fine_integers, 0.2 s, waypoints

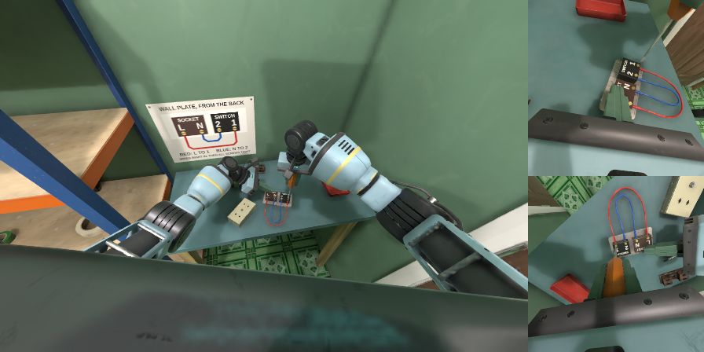R 523 -52 953, 7 1 -100, 9 100 1, 23. L 564 33 844, 5 -80 -60, -100 -6 0, 0. Base. Head 6 47. Camera 86 8 1444, 68 7 -73, 10 -100 0
52254,-5186,95322,1393,30711,177,2290,56380,3276,84396,17156,-16241,8640,0,0,0,0,994,8218

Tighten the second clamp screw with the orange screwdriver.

52223,-4972,95129,8199,29650,229,0,56160,3456,83818,17122,-16341,8456,0,58,-21,-4,998,8220
